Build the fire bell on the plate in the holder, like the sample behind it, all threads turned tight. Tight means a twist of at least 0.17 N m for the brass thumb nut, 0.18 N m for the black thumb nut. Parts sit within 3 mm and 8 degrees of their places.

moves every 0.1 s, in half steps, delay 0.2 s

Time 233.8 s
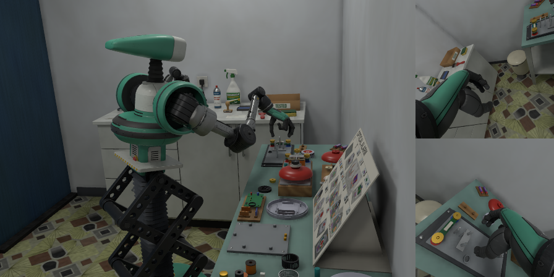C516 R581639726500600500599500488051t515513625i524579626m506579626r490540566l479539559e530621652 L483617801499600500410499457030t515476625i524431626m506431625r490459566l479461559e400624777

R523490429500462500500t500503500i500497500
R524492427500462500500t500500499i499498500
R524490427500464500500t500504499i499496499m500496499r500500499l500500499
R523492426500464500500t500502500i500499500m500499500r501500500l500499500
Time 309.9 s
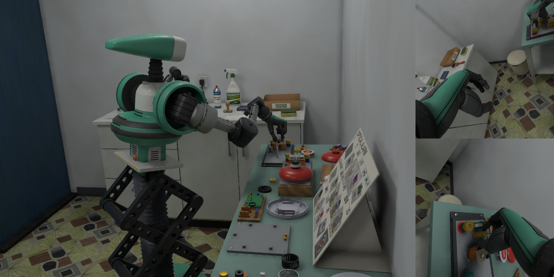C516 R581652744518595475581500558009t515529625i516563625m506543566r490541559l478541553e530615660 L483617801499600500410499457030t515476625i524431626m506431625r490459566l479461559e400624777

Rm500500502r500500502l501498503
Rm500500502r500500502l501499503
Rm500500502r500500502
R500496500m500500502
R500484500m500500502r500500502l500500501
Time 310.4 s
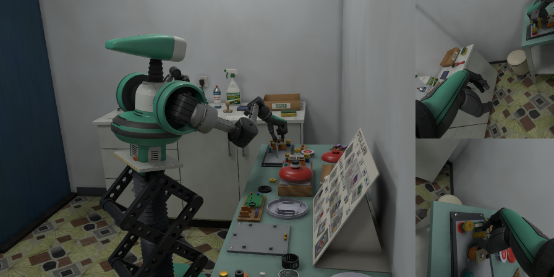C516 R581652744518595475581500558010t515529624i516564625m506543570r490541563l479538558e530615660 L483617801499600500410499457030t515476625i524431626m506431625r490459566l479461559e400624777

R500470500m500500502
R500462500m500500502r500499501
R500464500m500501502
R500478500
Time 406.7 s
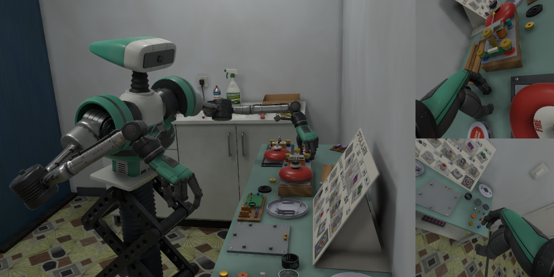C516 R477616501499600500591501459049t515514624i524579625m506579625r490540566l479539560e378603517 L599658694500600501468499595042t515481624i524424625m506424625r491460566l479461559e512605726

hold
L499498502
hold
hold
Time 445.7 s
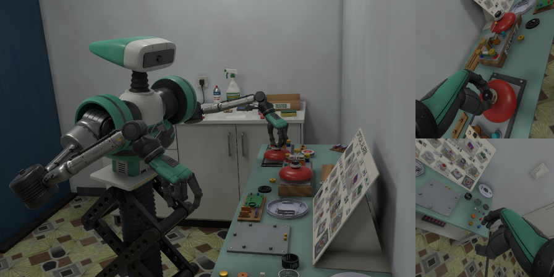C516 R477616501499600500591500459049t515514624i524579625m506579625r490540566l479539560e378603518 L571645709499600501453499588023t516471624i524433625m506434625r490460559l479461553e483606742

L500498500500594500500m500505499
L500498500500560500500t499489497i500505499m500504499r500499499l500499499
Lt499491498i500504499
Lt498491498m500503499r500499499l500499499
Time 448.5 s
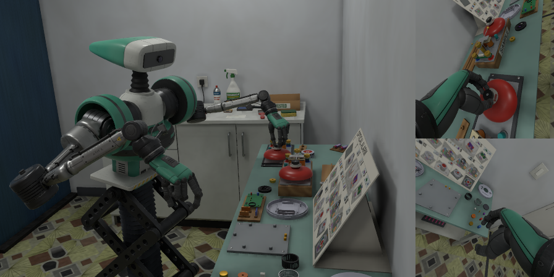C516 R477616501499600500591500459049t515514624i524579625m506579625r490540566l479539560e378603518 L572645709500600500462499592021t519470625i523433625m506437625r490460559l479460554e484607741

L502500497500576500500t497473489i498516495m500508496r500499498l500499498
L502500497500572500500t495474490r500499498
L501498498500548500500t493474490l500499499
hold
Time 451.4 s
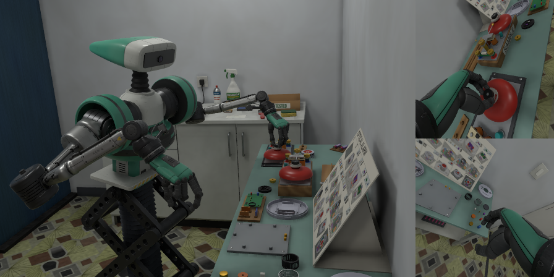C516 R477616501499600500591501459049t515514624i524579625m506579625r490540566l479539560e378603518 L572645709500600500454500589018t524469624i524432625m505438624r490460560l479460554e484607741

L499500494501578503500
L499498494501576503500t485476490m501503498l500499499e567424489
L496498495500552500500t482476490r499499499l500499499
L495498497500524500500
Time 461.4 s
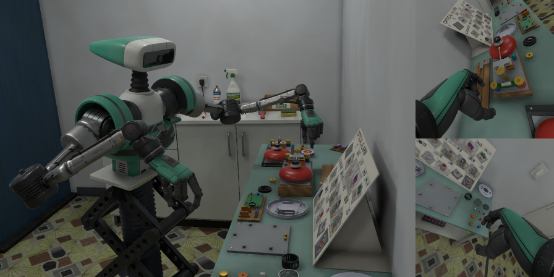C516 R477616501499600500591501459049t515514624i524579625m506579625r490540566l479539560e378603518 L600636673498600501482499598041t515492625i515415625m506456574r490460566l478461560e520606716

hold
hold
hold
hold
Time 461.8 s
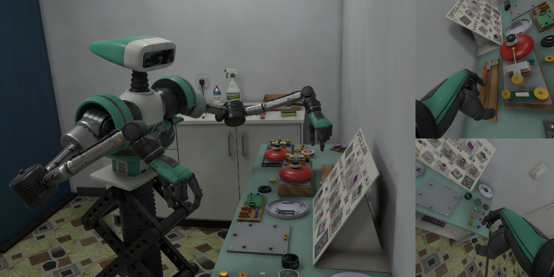C516 R477616501499600500591501459049t515514624i524579625m506579625r490540566l479539560e378603518 L605637666499600501476499597041t515492625i515415625m506456574r490460566l478461560e525606708

B500500499
B498504492
B494512480
B489521464
B484529450
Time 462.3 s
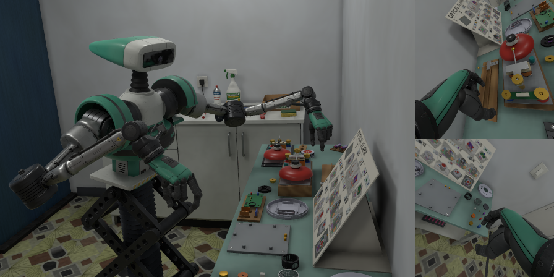C516 R475616501499600500591501458049t515514624i524579625m506579625r490540566l479539560e376603521 L606637664500600501478499597042t515492625i515415625m506456574r490460566l478461560e526607708

B481536438
B479542430
B479545425
B478546423
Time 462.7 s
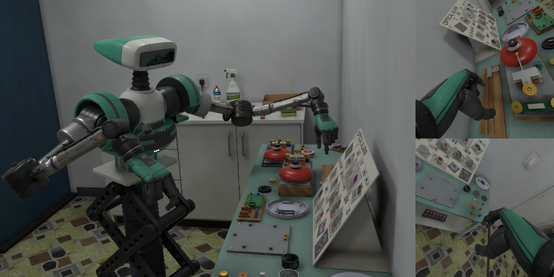C516 R455616510499600500583501445049t515514624i524579625m506579625r490540566l479539560e359603546 L609637651500600501492499600042t515492625i515415625m506456574r490460566l478461560e538606707

B479544424
B480541429
B482537437
B485530447
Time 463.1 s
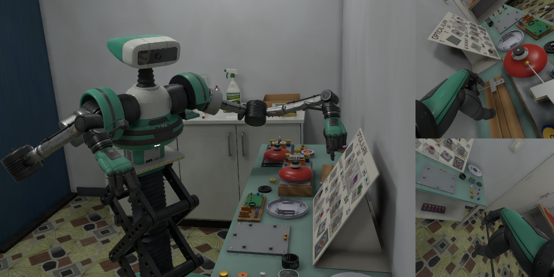C516 R434616525499600500571500430049t515514624i524579625m506579625r490540566l479539560e347603574 L611637635500600501511499599042t515492625i515415625m506456574r490460566l478461560e550606703

B488522460
B493513476
hold
hold
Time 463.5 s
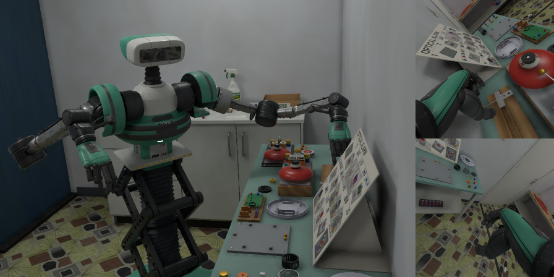C516 R417615541499600500559500419049t515514624i524579625m506579625r490540566l479539560e339603605 L610637620500600501528500596042t515492625i515414625m506456574r490460566l478461560e561606697

hold
hold
hold
L504524508
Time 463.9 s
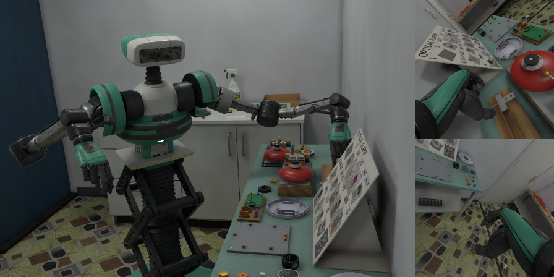C516 R416616541499600500558501419049t515514624i524579625m506579625r490540566l479539560e339603605 L609637619500600501528499596042t515492625i515414625m506456574r490460566l478461560e561607697

L509550508500498500500
L506566506
L503560502
L500538500
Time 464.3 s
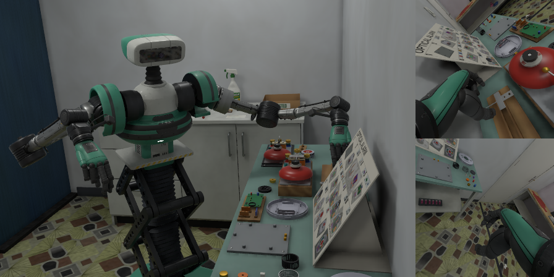C516 R416616541499600500559500419049t515514624i524579625m506579625r490540566l479539560e339603605 L610642620500600501528499596042t515492625i515414625m506456574r490460566l478461560e561608697

L500514500
hold
hold
L498514499
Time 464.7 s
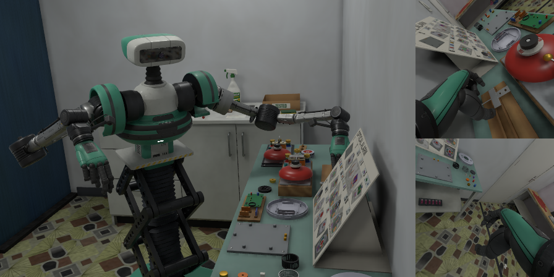C516 R416616541499600500558501419049t515514624i524579625m506579625r490540566l479539560e339603605 L611650620500600501527499596042t515492625i515414625m506456574r490460566l478461560e559611697

L497528498
L494536498
L498532499
L500526500
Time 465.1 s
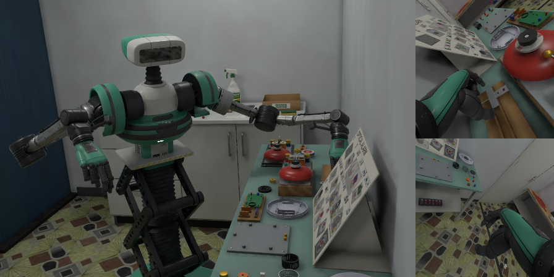C516 R416616541499600500558501419049t515514624i524579625m506579625r490540566l479539560e339603605 L610654620500600501527499596042t515492625i515414625m506456574r490460566l478461560e559612697

L500518500
hold
L500502500
hold
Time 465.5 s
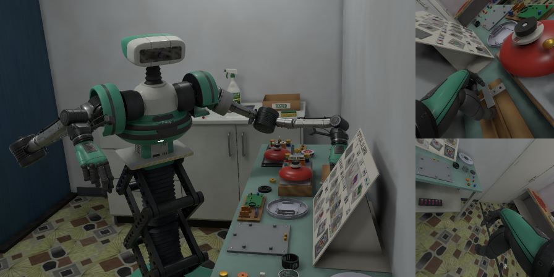C516 R416616541499600500558501419049t515514624i524579625m506579625r490540566l479539560e339603605 L610659620500600501527499596042t515492625i515414625m506456574r490460566l478461560e558613697

Lt500496500i500506500
Lt500491500i500512500
Lt500490500
Lt500501500i500501500
Lt500497500i501504500m500500499r500500499l501499499
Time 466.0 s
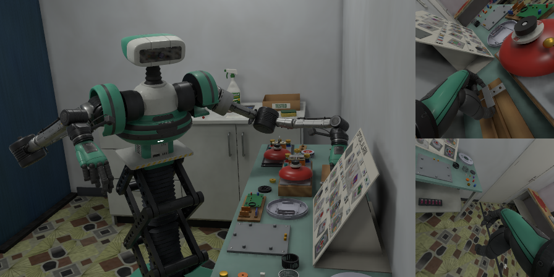C516 R416616541499600500558501419049t515514624i524579625m506579625r490540566l479539560e339603605 L610659620500600501527499596035t515488625i514421625m506456574r490460566l478461560e558613697

Lt500492499i501509499m500500497r500500497l501499497
Lt501491499
Lt501489499i501510499m500500497r500500497l501500497
Lt501489499i501511499m500500497r500500497l501500498
Lm500500497l500500498
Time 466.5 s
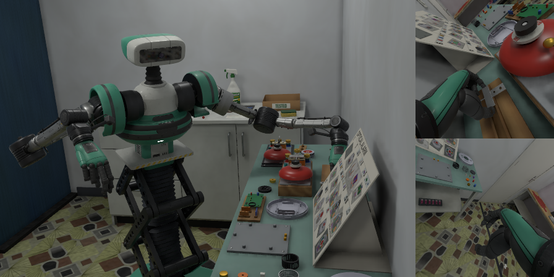C516 R416616541499600500558501419049t515514624i524579625m506579625r490540566l479539560e339603605 L610659620500600501527499596034t515488625i515421625m506456571r490460563l479460557e558613697

Lm500500497r500500497l500500498
hold
Lm500500497r500499497l500499498
hold
Lm501500497r500499498l500499498
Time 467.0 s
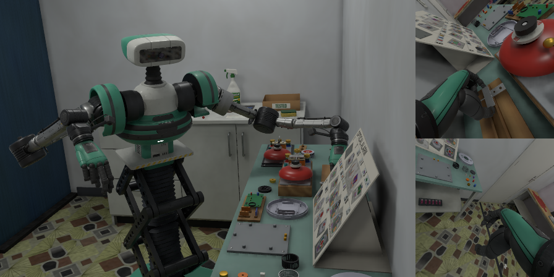C516 R416616541499600500558501419049t515514624i524579625m506579625r490540566l479539560e339603605 L610659620500600501527499596034t515488625i515422625m506456567r490460559l479460554e558613697

L500482500
L500452500m500499498r500499498l500499499
L496420499
L488398499
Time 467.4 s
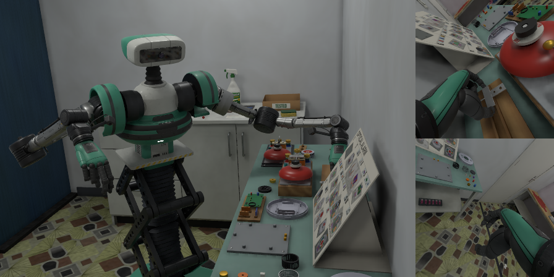C516 R416616541499600500558501419049t515514624i524579625m506579625r490540566l479539560e339603605 L610657620500600501527499596034t515488625i515422625m507456564r490459557l478459552e558613697

L477396499500506500500
L462412496500520500500
L447434493500538500500
L433452489502556501500
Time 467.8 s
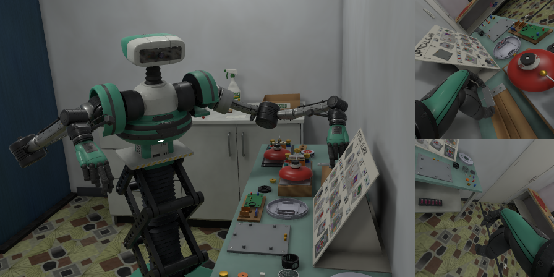C516 R416616541499600500558501419049t515514624i524579625m506579625r490540566l479539560e339603605 L606635619501600500533499595034t515488625i515422625m506455563r490458556l478458551e561607698

L423466490502566501500
L412476487502570501500
L405480487502570501500e502492472
L403482486502570501500e504478479
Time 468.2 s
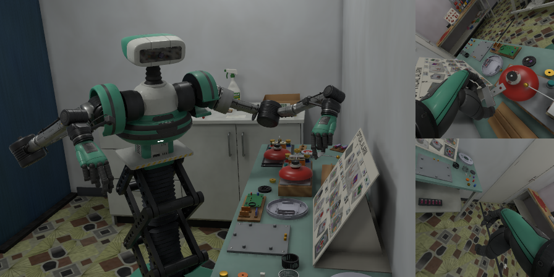C516 R416616541499600500558501419049t515514624i524579625m506579625r490540566l479539560e339603605 L593628617501600501564499577034t515488625i515422625m506455563r490458556l478458551e561606694

L403482486502570501500e508470481
L403482486501568503500e507466476
L402484488502568504500e506468470
L403482486501570503500e502466465
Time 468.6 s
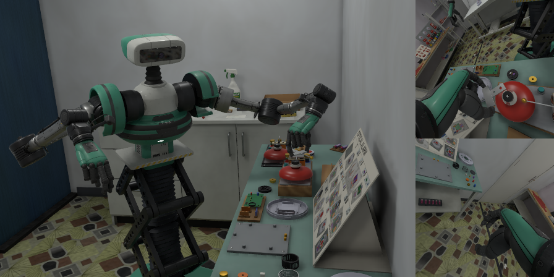C516 R416616541499600500559501419049t515514624i524579625m506579625r490540566l479539560e339603605 L571624614501600501595499532034t515488625i515422625m506455563r490458556l478458551e562601688

L403484486501570503500e500466460
L403482486501568503500e498462453
L407488488503566502500e494462451
L414498488502566501500e492462451
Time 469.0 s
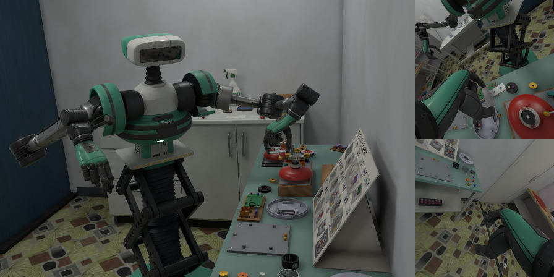C516 R416616541499600500558501419049t515514624i524579625m506579625r490540566l479539560e339603605 L554621611501600501599500490034t515488625i515422625m506455563r490458556l478458551e563596683

L435518493502550501500e493468464
L462538496501526503500e497478486
L484540499e502486501
L497526501
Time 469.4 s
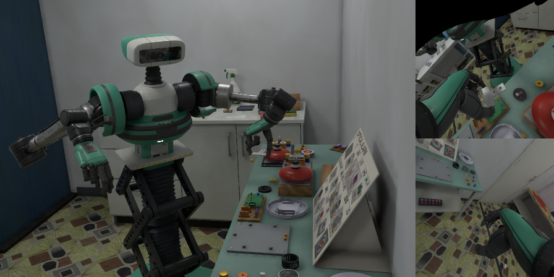C516 R416616541499600500559500419049t515514624i524579625m506579625r490540566l479539560e339603605 L538623609501600503587501451034t515488625i515422625m506455563r490458556l478458551e561587673

hold
hold
hold
B499501501
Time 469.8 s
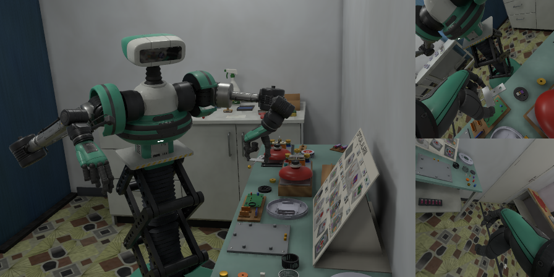C516 R416616541499600500558501419049t515514624i524579625m506579625r490540566l479539560e339603605 L538627609500600502587501451034t515488625i515422625m506455563r490458556l478458551e562587674

B494507503
B487515507
B479524512
B473530516
B468536518
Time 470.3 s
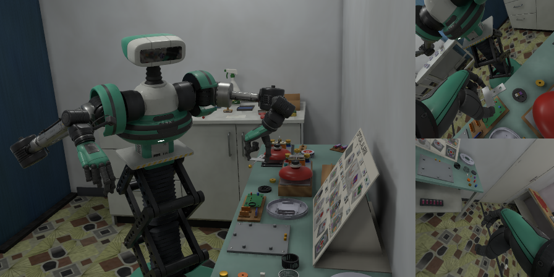C516 R418617543499600501559501419049t515514624i524579625m506579625r490540566l479539560e341603607 L539627612500600503588501452034t515488625i515422625m506455563r490458556l478458551e563587678

B466539519
B465540520
B465539520
B467537519
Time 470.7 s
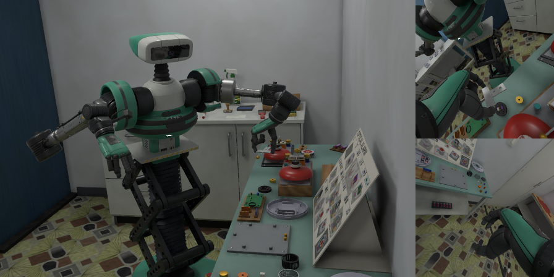C516 R432616563499600500564501423049t515514624i524579625m506579625r490540566l479539560e352603624 L549627639500600502590501457034t515488625i515422625m506455563r490458556l478458551e570587709

B470533517
L498498499 B476528514
B482521511
B489513507
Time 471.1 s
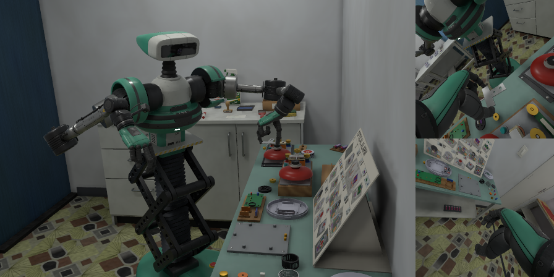C516 R444615582499600500568500426049t515514624i524579625m506579625r490540566l479539560e361603637 L557627664499600502593501462034t515488625i515422625m506455563r490458556l478458551e573587733

B495506503
B496506503
B492513506
B485523510
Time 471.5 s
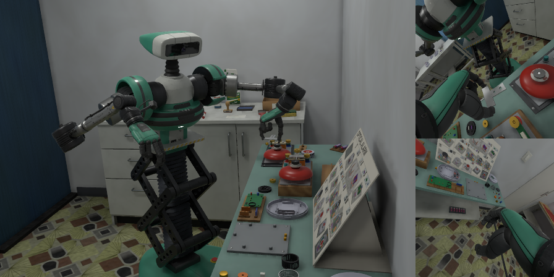C516 R448616588499600500569500427049t515514624i524579625m506579625r490540566l479539560e363603641 L559626672500600502593501464034t515488625i515422625m506455563r490458556l478458551e574587740

B479531513
B474537517
B471541519
B470543520
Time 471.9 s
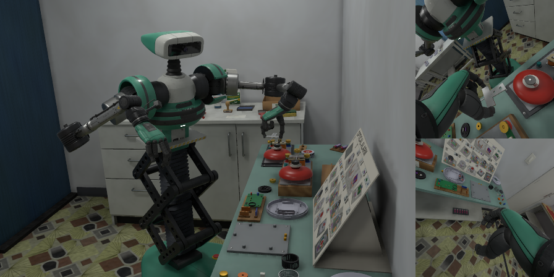C516 R454616596499600500571501429049t515514624i524579625m506579625r490540566l479539560e368603647 L563627683500600503594501466034t515488625i515422625m506455563r490458556l478458551e577587751

B471543520
B472542519
B474538518
B477533515
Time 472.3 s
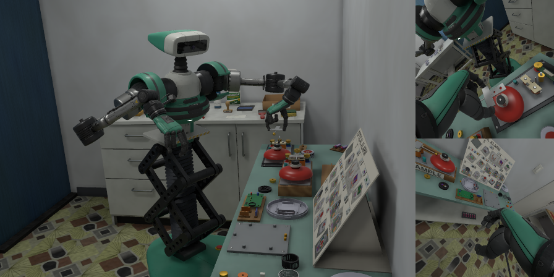C516 R469616620499600500575501434049t515514624i524579625m506579625r490540566l479539560e381603667 L572626713499600502596501472034t515488625i515422625m506455563r490458556l478458551e582587785

B482526512
B488518508
B494509505
hold
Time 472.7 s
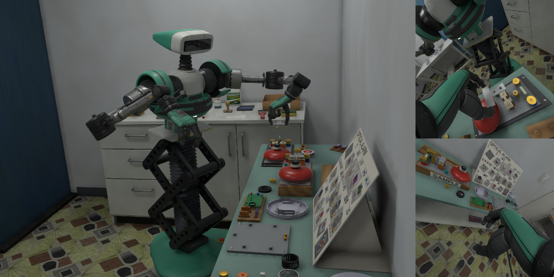C516 R478615636499600499577500437049t515514624i524579625m506579625r490540566l479539560e387603678 L577626733499600502597501476034t515488625i515422625m506455563r490458556l478458551e584587803

hold
hold
hold
hold
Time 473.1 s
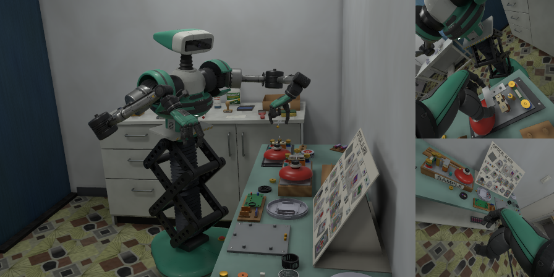C516 R479616637499600500578501437049t515514624i524579625m506579625r490540566l479539560e388603678 L578627734499600502597501476034t515488625i515422625m506455563r490458556l478458551e584587804

L498516503
L496534502
L497554501
L500560500
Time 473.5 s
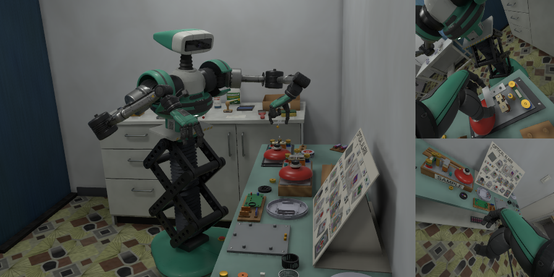C516 R479616637499600500578500437049t515514624i524579625m506579625r490540566l479539560e388603678 L578629735499600502597501476034t515488625i515422625m506455563r490458556l478458551e584588804

L500556500
L499542502
L499524502
hold
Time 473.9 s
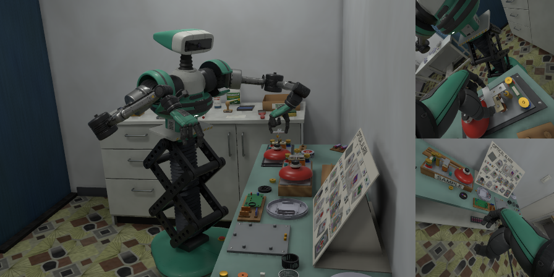C516 R479616637499600500578501437049t515514624i524579625m506579625r490540566l479539560e388603678 L578639735499600503597501476034t515488625i515422625m506455563r490458556l478458551e583592804

hold
hold
L501504496499498497500
L500510493499496497500
L499514494
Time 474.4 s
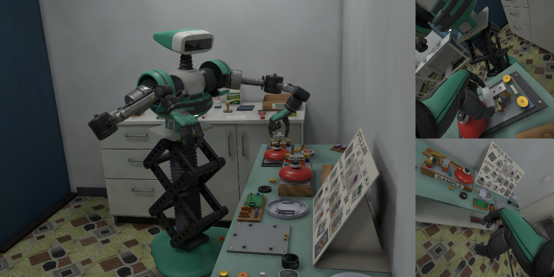C516 R479616637499600500578501437049t515514624i524579625m506579625r490540566l479539560e388603678 L577642735499600502597501476034t515488625i515422625m506455563r490458556l478458551e583593805

L499512497
L500512500
L500510500
hold
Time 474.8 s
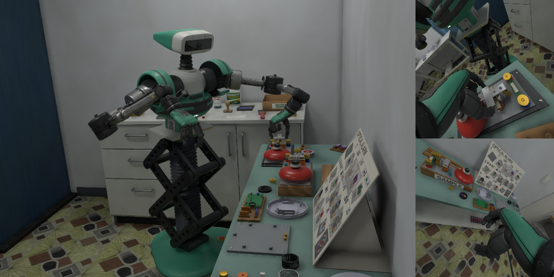C516 R479616637499600500578501437049t515514624i524579625m506579625r490540566l479539560e388603678 L577645734501600502598500478034t515488625i515422625m506455563r490458556l478458551e583594804

hold
hold
L501502503501502498500
L501506503
L499508502
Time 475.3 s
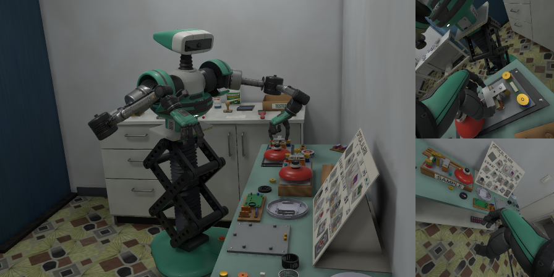C516 R479616637499600500578501437049t515514624i524579625m506579625r490540566l479539560e388603678 L577646734501600502598500478034t515488625i515422625m506455563r490458556l478458551e583594804

L500508500
L500508500e500496500
L500508500
hold
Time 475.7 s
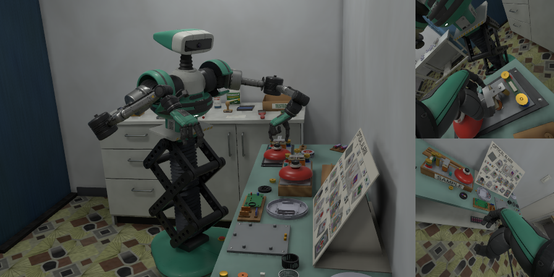C516 R479616637499600500578501437049t515514624i524579625m506579625r490540566l479539560e388603678 L578648735501600503597499477034t515488625i515422625m506455563r490458556l478458551e583595804

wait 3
Lt501492499i501508499r500499500
Lt500497500i500503500
Lt500501500i500499500r500501500
Lt500501500i500499500r500501500
Lt500502500i500498500
